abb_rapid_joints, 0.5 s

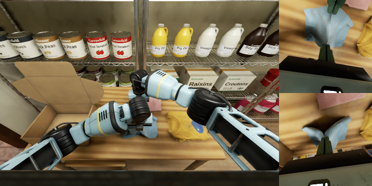R joints 83 -1 -82 51 -99 93 52, 500 4 922, -20 0 -98, 0 -100 0, 2. L joints 58 11 -67 105 39 -107 74, 393 0 921, 22 0 -98, -1 -100 0, 2. Torso joints 509. Base. Head 0 44. Camera 106 0 1438, 72 0 -69, 0 -100 0
T_ROB_R: MoveAbsJ [82.5,-0.7,-82.0,51.5,-99.1,93.0,51.7], vmax, fine, tool0;
T_ROB_R: g_MoveTo 2.3;
T_ROB_L: MoveAbsJ [57.7,10.5,-67.3,104.7,38.5,-106.7,74.1], vmax, fine, tool0;
T_ROB_L: g_MoveTo 2.0;
Set_torso [509.3];
Set_base [0.0,0.0,0.0];
Set_head [0.1,44.0];

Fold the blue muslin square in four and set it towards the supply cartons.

T_ROB_R: MoveAbsJ [84.6,3.6,-78.5,56.9,-97.1,93.9,61.5], vmax, fine, tool0;
T_ROB_R: g_MoveTo 4.3;
T_ROB_L: MoveAbsJ [69.4,13.7,-73.5,105.8,50.3,-103.6,70.7], vmax, fine, tool0;
T_ROB_L: g_MoveTo 2.7;
Set_head [0.1,43.9];
